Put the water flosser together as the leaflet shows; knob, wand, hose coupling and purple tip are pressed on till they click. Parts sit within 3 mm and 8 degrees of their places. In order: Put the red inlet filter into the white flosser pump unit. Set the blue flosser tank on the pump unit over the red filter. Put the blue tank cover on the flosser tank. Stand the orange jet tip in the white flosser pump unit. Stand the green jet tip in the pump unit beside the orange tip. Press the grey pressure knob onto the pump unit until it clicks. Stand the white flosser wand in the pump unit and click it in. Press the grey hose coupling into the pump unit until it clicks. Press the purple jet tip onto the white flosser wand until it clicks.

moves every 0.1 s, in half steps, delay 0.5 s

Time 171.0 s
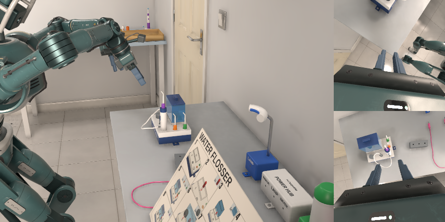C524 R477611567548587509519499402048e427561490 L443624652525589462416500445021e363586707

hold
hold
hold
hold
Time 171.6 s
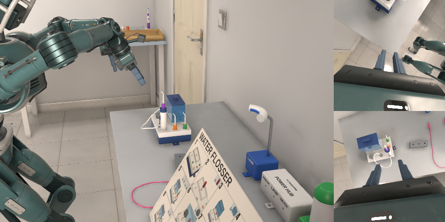C524 R477611566548587509519499402048e427561490 L443624652525589462416500445021e363586707

done
